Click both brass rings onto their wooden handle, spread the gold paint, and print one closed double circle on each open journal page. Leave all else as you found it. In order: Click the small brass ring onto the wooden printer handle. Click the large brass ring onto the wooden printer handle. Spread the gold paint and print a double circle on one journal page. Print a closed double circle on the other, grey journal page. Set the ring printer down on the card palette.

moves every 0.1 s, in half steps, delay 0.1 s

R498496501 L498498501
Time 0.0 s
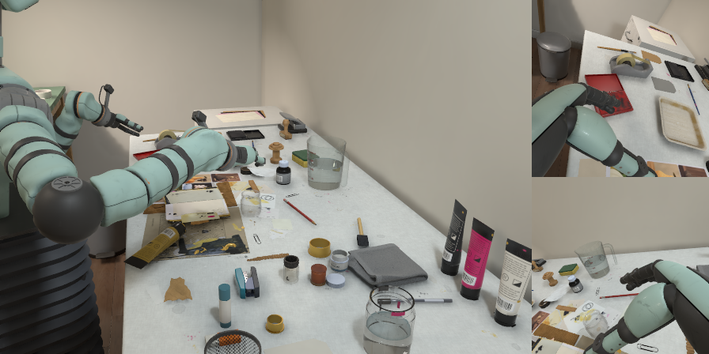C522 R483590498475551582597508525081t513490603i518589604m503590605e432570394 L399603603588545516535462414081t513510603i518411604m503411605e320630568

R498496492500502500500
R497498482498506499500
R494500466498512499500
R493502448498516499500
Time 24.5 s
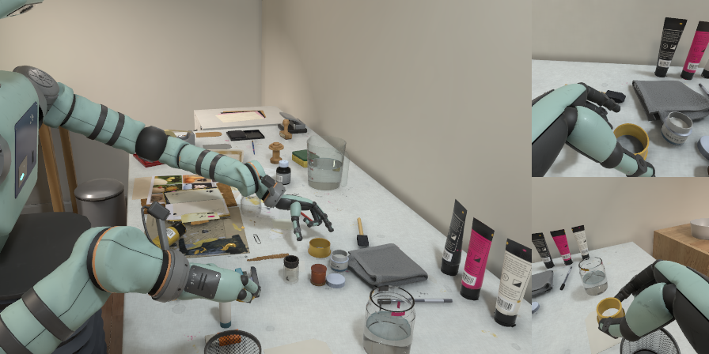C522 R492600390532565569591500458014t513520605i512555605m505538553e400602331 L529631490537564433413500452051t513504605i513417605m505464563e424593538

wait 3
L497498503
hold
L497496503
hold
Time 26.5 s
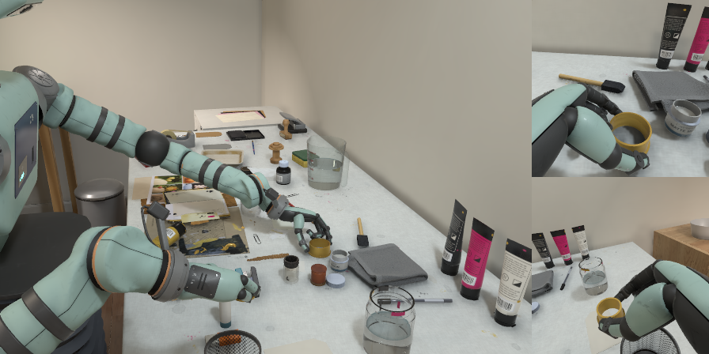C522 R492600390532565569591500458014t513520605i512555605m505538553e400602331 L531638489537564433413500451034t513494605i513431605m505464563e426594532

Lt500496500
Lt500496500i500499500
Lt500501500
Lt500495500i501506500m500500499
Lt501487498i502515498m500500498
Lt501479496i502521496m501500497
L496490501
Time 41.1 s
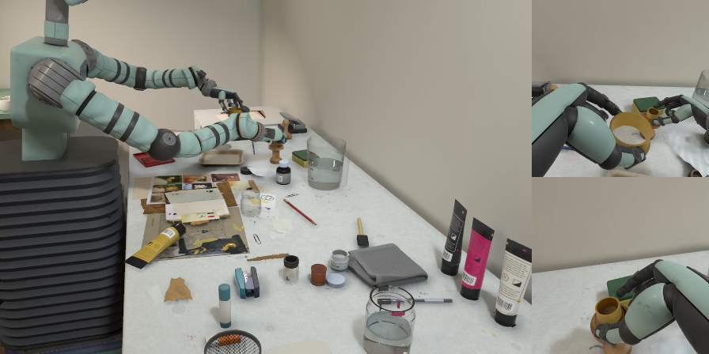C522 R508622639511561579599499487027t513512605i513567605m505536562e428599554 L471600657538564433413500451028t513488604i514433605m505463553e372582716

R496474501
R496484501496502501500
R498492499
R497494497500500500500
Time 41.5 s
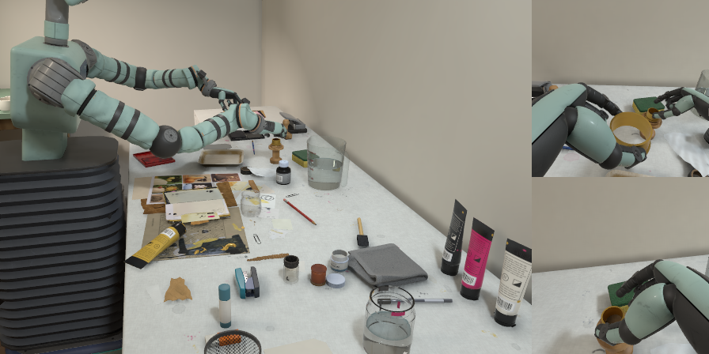C522 R508618640511564576599500486027t513512605i513567605m505536562e429597555 L471600657538564433413500451028t514488604i514434605m505463553e372582716

hold
hold
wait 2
R499496498
hold
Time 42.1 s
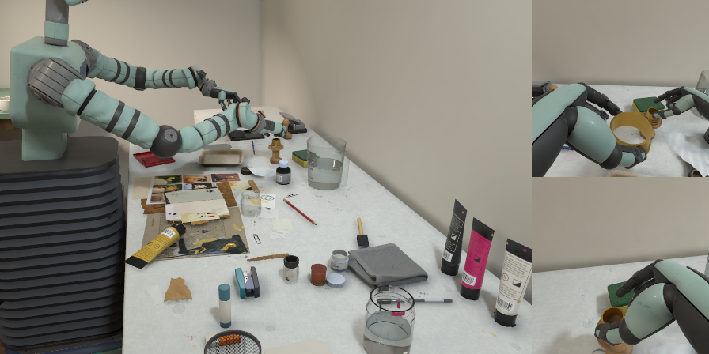C522 R508617640511564576599500486027t513512605i513567605m505536562e429597555 L471600657538564433413500451028t514488604i514434605m505463553e372582716

hold
hold
R495496497t500506500i500495500
Rt500511500i500489500
Rt500512500i500488500
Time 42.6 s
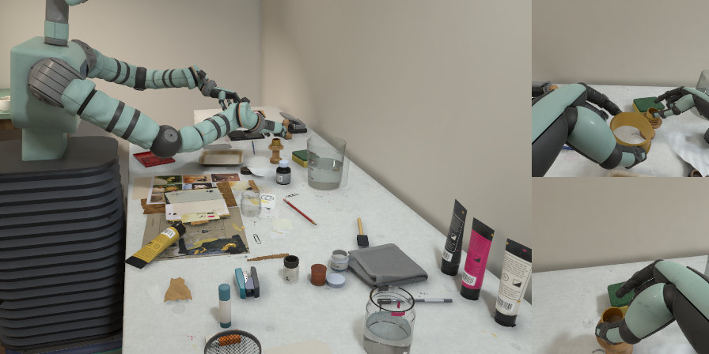C522 R508617640511564576599500486022t513515605i513564605m505536562e429597555 L471600657538564433413500451028t514488604i514434605m505463553e372582716

Rt500507499i500493499
Rt502525491i503476491m500500498
Rt500502500i500498500m500500501
Rt501514495i502486495m500500499
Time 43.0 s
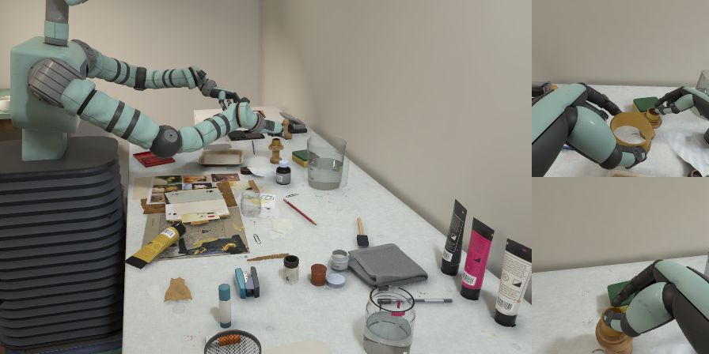C522 R508617640511564576599500486000t514534601i514544602m506536561e429597555 L471600657538564433413500451028t514488604i514434605m505463553e372582716

Rt499491503i499509503m500500501
hold
hold
hold
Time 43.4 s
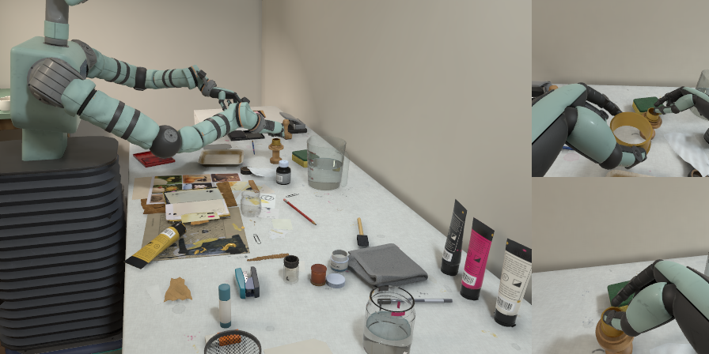C522 R508617640511564576599500486004t513527604i513551605m506536562e429597555 L471600657538564433413500451028t514488604i514434605m505463553e372582716

R498498499499500498500
R496504499500500494500
R496508499499500490500
R498510499499500488500
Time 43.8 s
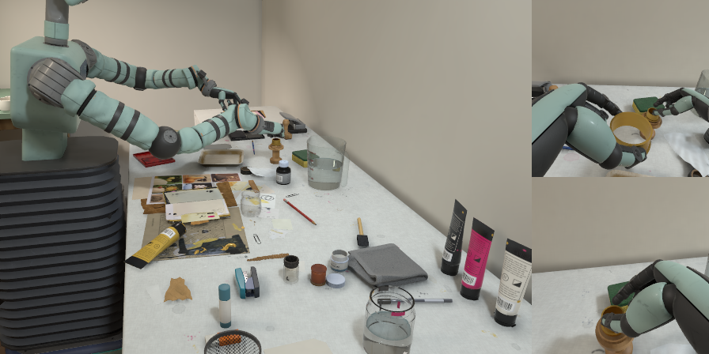C522 R507619640513564576599497486007t513525605i513553605m506536562e428597555 L471600657538564433413500451028t514488604i514434605m505463553e372582716

R498512499499500490500
R498510499500500492500
R498510499i499500500
hold
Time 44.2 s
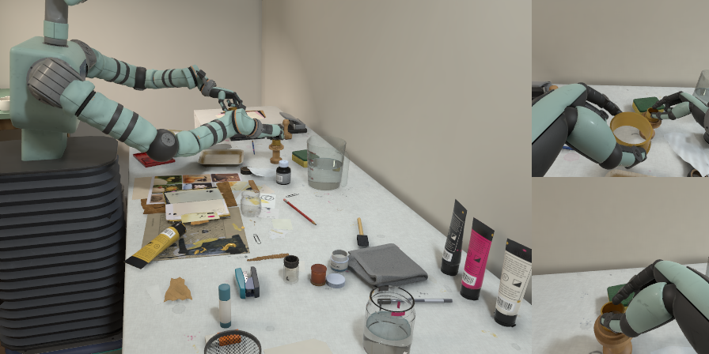C522 R507620640517563576599490486007t514525605i514553605m506536562e427599555 L470600657538564433413500451028t514488604i514434605m505463553e372582716

R499508498498500501500t498501500
hold
hold
R499504496t498502499
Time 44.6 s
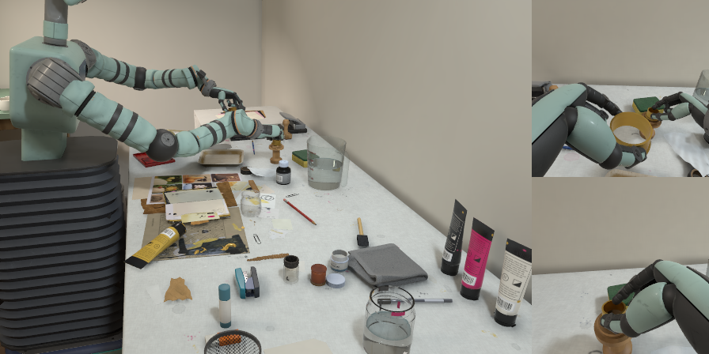C522 R507621640517563575598489486008t513524605i513553605m506536562e426600555 L471600657538564433413500451028t514488604i514434605m505463553e372582716

R499504496i498500500
R499508498
R499512498
R499518496
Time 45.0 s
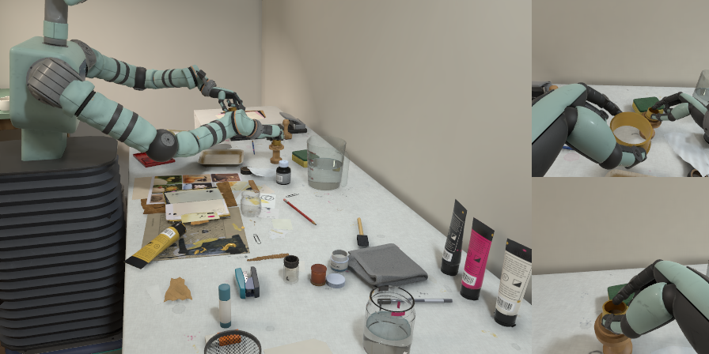C522 R507621640518563575598489486008t512525604i513554605m506536562e426600555 L470600657538564433413500451028t514488604i514434605m505463553e372582716

R501522496t501505499i501495499
Rt502512497i502488497m500500498
R501516498500502508500t502519493i502482493m500500497
R502492499501500512500t500497501i498505501m500500501
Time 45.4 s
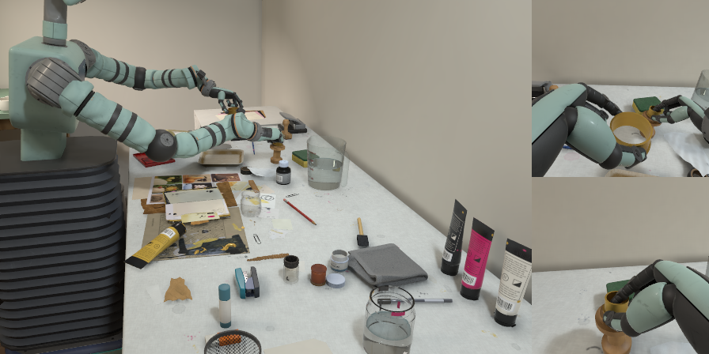C522 R508623640517563576599490486000t514531603i515544603m506536560e426600556 L471600657537564433413500451028t514488604i514434605m505463553e372582716

R498484494500500515500t499493502i497511503
R496480495501500512500t499491502i497513503
R497480497503500510500t500496501i499506501
R497486497i500501500
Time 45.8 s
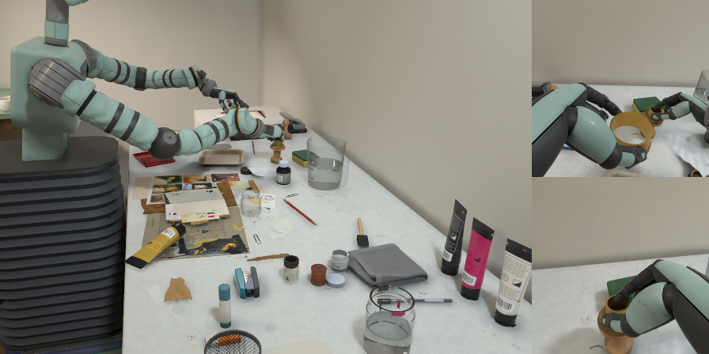C522 R507620640511564576599499486009t513524605i512555606m506536562e428598555 L471600657538564433413500451028t514488604i514434605m505463553e372582716

Rt500501500i500498500
hold
hold
hold
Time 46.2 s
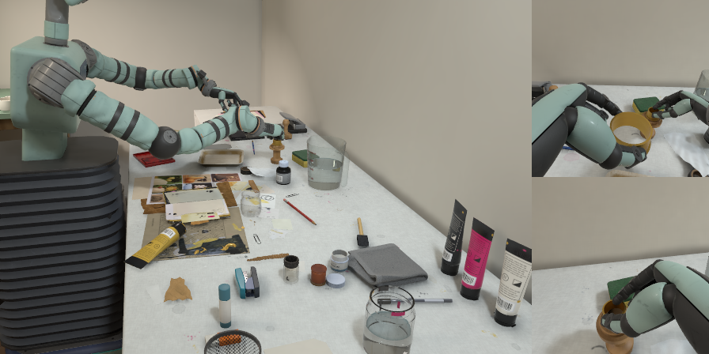C522 R507620640511564576599500486007t513525605i513554605m506536563e428598555 L471600657538564433413500451028t514488604i514434605m505463553e372582716

Rt500498500i500502500
Rt500492500i500509500
R499496498t500487500i500517499
Rt500488500i500519499
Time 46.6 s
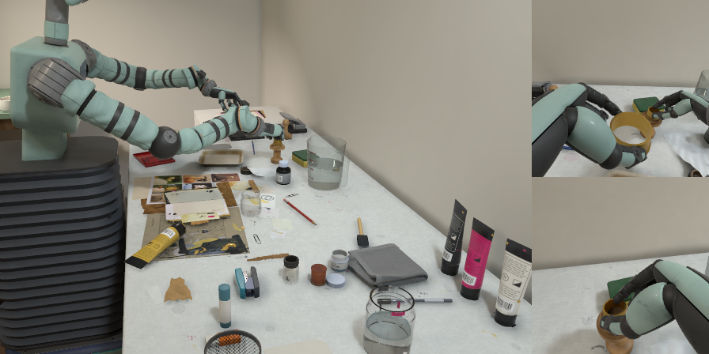C522 R507620640511564576599500486014t513520605i513558605m506536563e428598555 L471600657538564433413500451028t514488604i514434605m505463553e372582716

Ri500511499
R497496497i500501500
Ri500497501
Ri500497501
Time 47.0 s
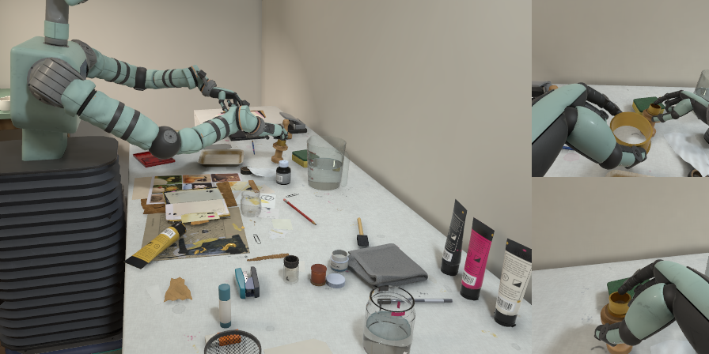C522 R508620640511564576599500486030t513511605i513571605m506536563e428597555 L471600657538564433413500451028t514488604i514434605m505463553e372582716

hold
R498496499i500499500
R498494499
hold
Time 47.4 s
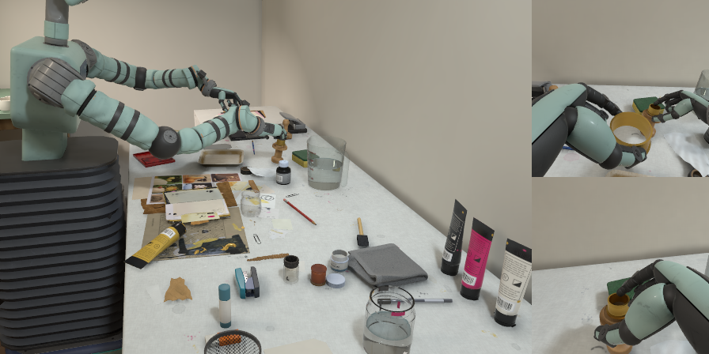C522 R508620640511564576599500486029t513510605i513568605m506536563e428597555 L471600657538564433413500451028t514488604i514434605m505463553e372582716

hold
R497502497
R497508497
R498512499
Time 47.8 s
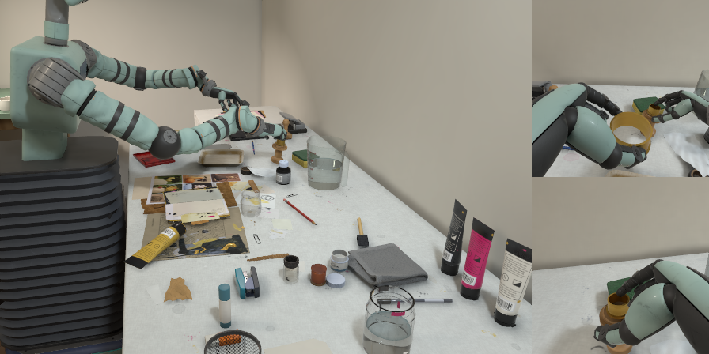C522 R507621639511564576599500486029t513510605i513568605m506536563e428598555 L471600657538564433413500451028t514488604i514434605m505463553e372582716

R498512499
hold
hold
hold
R497498497
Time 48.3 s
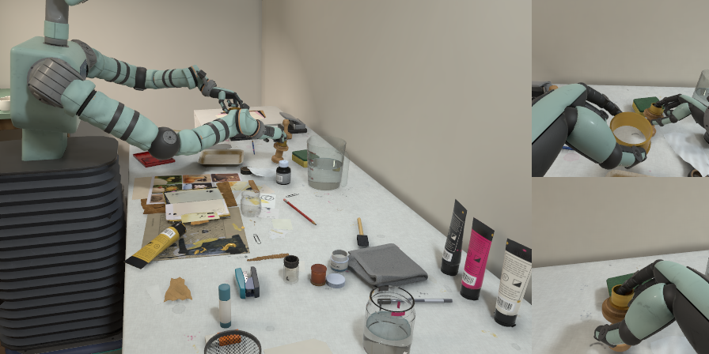C522 R507622640511564576599500486029t513510605i513568605m506536563e428598556 L471600657538564433413500451028t514488604i514434605m505463553e372582716

R495498497
R492496500i499500500
R490496501
R488496501
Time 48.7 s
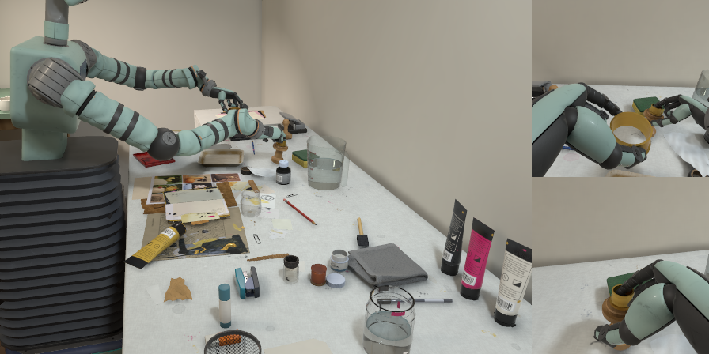C522 R506622640511564576599500486029t513510605i513569605m506536563e427599555 L471600657538564433413500451028t514488604i514434605m505463553e372582716

R488496501e504498499
R490496501
R492496500
R490496501
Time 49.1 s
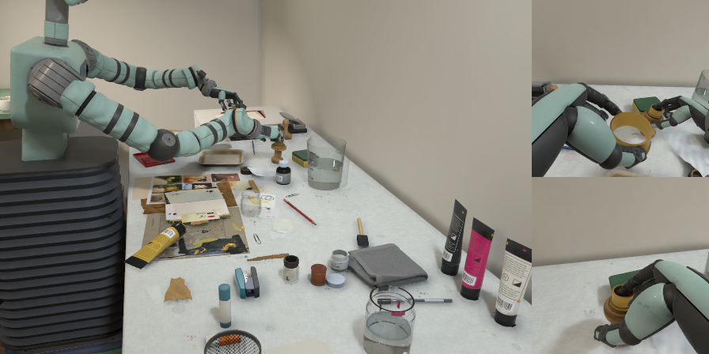C522 R504622640511564576599500486029t513510605i512568605m506536563e427600554 L471600657538564433413500451028t514488604i514434605m505463553e372582716

R490496501
R492496500
R492494500
R492494500
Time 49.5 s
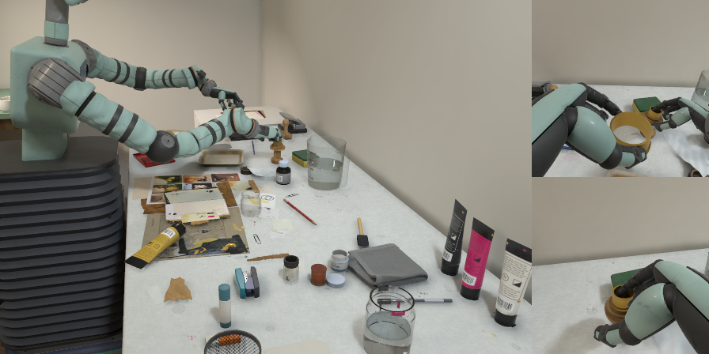C522 R503622641511564576599500486029t513510605i512568605m506536563e426600554 L471600657538564433413500451028t514488604i514434605m505463553e372582716

R492494500
R493492498
R494488495
R496484493
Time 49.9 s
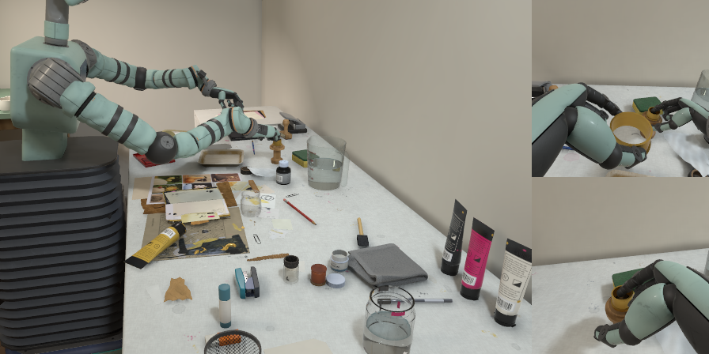C522 R502621641511564576599500486029t513510605i512568605m506536563e426601554 L471600657538564433413500451028t514488604i514434605m505463553e372582716

R498482492
R498484494
R499488496
R497492497
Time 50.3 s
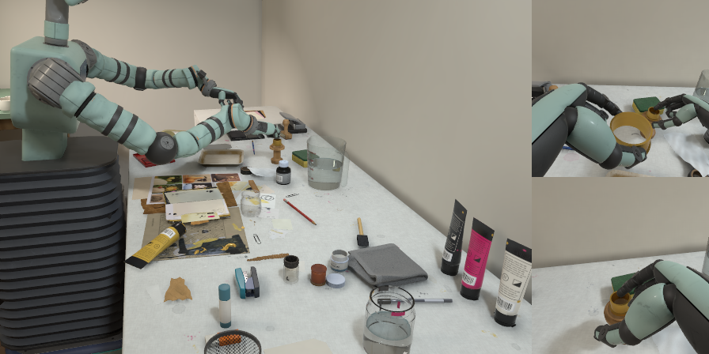C522 R502619640511564576599500486029t513510605i512568605m506536563e426601553 L471600657538564433413500451028t514488604i514434605m505463553e372582716

hold
R498496499
hold
Rt500502500i500497500
R501496498t500508500i500492500
R505496496t500512500i500488500
R512496497t500511500i501487500
